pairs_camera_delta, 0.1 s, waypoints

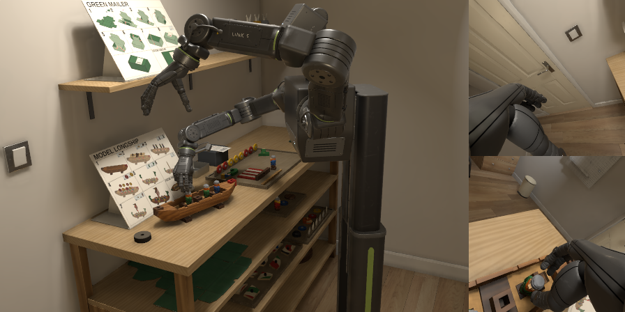R -172 119 1698, 7 95 31, -25 32 -91, 32, tips 13 17 104, 20 62 105, 5 62 105, -8 34 50, -18 33 46. L -160 -113 1098, 4 95 30, 100 -5 2, 81, tips 13 10 103, 18 -89 104, 3 -90 105, -11 -90 102, -24 -88 86. Base. Camera 1574, -4 -95 -30

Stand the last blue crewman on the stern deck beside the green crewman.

R: position x=+28 y=-57 z=+12 rotation rx=+0.5 ry=+16.9 rz=-6.6 grip=+1 thumb thumb_x=+0 thumb_y=-1 thumb_z=+0 index index_x=+0 index_y=+0 index_z=+0 middle middle_x=+0 middle_y=+0 middle_z=+0 ring ring_x=+0 ring_y=+0 ring_z=+4 little little_x=+1 little_y=-1 little_z=+2 | L: position x=+0 y=+0 z=+0 rotation rx=+0.0 ry=+0.0 rz=+0.1 | base forward=+0 left=+0 turn_left=+0.1
